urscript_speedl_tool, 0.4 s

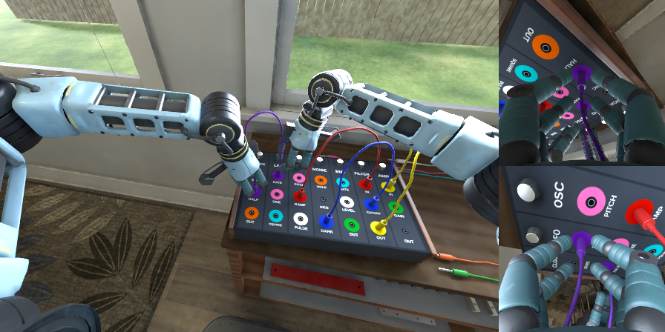R 104 414 382, -26 97 -2, 8 0 -100, 19, tips 19 -17 131, 19 18 131, -19 18 131, -19 -17 131. L -2 414 314, 21 97 15, -57 0 82, 18, tips 19 17 131, 19 -17 131, -19 -18 131, -19 18 131. Base. Camera 536, 0 75 67, 100 0 0

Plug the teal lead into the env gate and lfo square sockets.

speedl(in_tool([-0.030, -0.001, -0.103, 0.01, 0.04, 0.00]), a=5) # right
rq_move(207) # right
set_thumb([0.000, 0.000, 0.000]) # right
set_index([0.000, 0.004, -0.001]) # right
set_middle([0.000, 0.000, 0.000]) # right
set_ring([0.000, -0.003, 0.000]) # right
speedl(in_tool([-0.028, -0.001, -0.100, 0.01, 0.03, 0.00]), a=5) # left
rq_move(209) # left
set_thumb([0.000, 0.002, 0.000]) # left
set_index([0.000, 0.000, 0.000]) # left
set_middle([0.000, 0.000, 0.000]) # left
set_ring([0.000, 0.000, 0.000]) # left
set_base([0.000, 0.000, 0.000])
